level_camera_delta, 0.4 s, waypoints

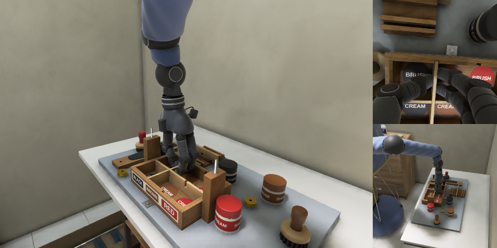R -12 308 542, 10 99 -1, 66 -7 -75, 0, tips 0 -13 176, 15 10 177, -15 10 179. Base. Camera 376, 1 31 95, 100 -3 0

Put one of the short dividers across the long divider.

R500501500500500500509t500495500i500505500m500505500 B500500500
